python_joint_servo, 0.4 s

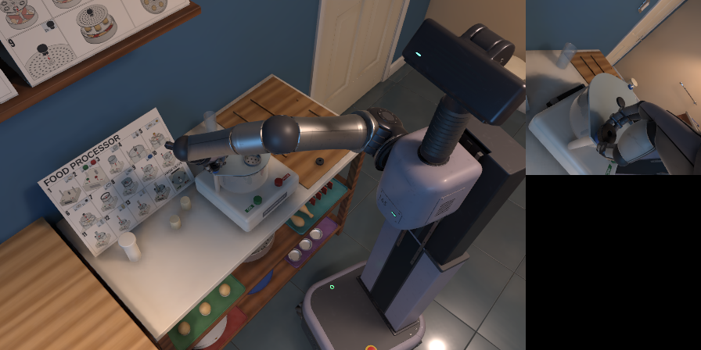R joints 113 2 -41 73 10 -73 125, 432 -415 215, 0 0 -100, -93 -37 0, 23, tips 12 21 104, 20 57 105, 5 56 104, -8 36 47. Torso joints 839. Base. Camera 663 388 1257, -27 -54 -80, -90 44 0
arm.servo_j([1.966, 0.030, -0.717, 1.267, 0.168, -1.278, 2.174])
arm.gripper.move(0.023)
arm.move_thumb(0.012, 0.021, 0.104)
arm.move_index(0.020, 0.057, 0.105)
arm.move_middle(0.005, 0.056, 0.104)
arm.move_ring(-0.008, 0.036, 0.047)
torso.move(0.839)
base.move(0.000, 0.000, 0.000)

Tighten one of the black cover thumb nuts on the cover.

arm.servo_j([2.137, -0.098, -0.645, 1.673, -0.093, -0.654, 1.736])
arm.gripper.move(0.031)
arm.move_thumb(0.012, 0.017, 0.103)
arm.move_index(0.020, 0.062, 0.105)
arm.move_middle(0.005, 0.061, 0.104)
arm.move_ring(-0.008, 0.036, 0.046)
